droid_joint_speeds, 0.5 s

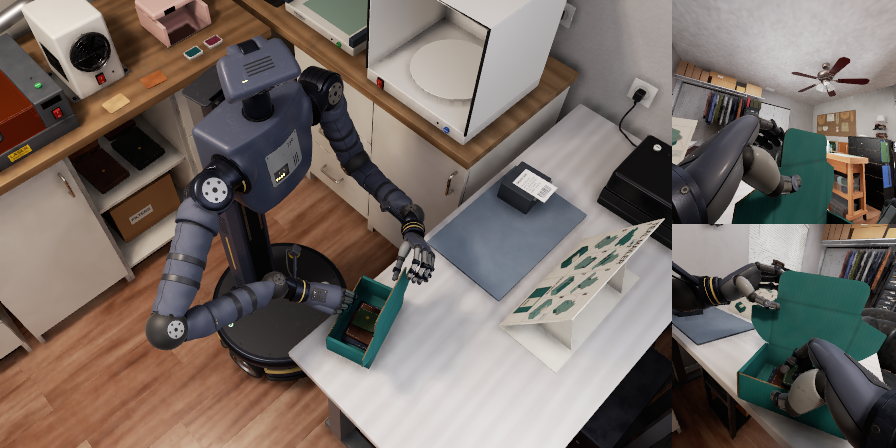R joints 55 66 -105 133 150 38 -54, 398 -108 891, 21 57 -80, 93 14 34, 17, tips 15 24 125, 15 69 125, 6 43 75, -10 40 66, -22 39 59. L joints 11 12 -22 101 107 -30 -43, 522 -30 1011, 19 -95 -25, -66 7 -75, 55, tips 15 -12 125, 21 -82 125, 4 -82 125, -13 -82 122, -27 -84 109. Torso joints 719. Base. Camera 869 -772 2418, -34 45 -82, 81 59 -1

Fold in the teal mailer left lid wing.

[-0.14, -0.12, 0.02, -0.17, -0.18, 0.00, 0.12, 0.82, 0.000, 0.000, 0.000, 0.000, 0.000, 0.000, 0.000, 0.000, 0.000, 0.000, 0.000, 0.000, 0.000, 0.000, 0.000, 0.00, 0.00, 0.00, 0.00, 0.00, 0.00, 0.00, 0.43, 0.000, 0.000, 0.000, 0.000, 0.000, 0.000, 0.000, 0.000, 0.000, 0.000, 0.000, 0.000, 0.000, 0.000, 0.000, 0.000, 0.000, 0.000, 0.000]
